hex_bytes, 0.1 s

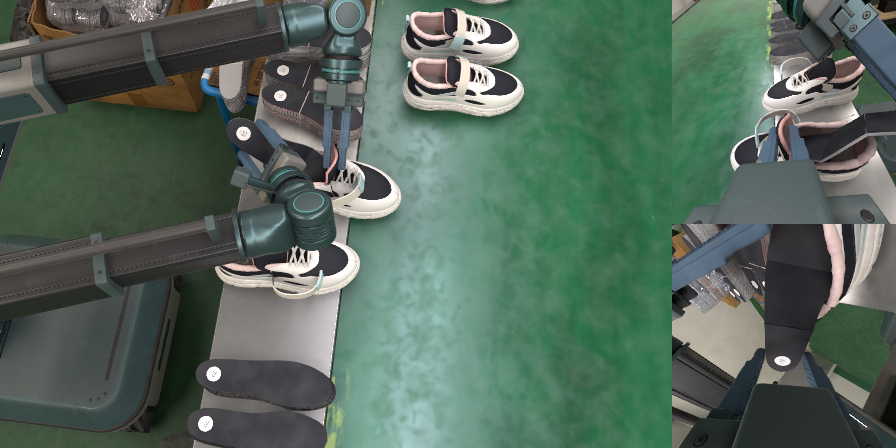R -140 929 489, -44 47 76, -51 57 -64, 52. L -5 965 470, -7 62 -78, -99 6 13, 14. Camera 1087, 0 94 35, 100 0 0

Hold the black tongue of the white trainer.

7E67F48167DA7C980A667800800800800800800E10
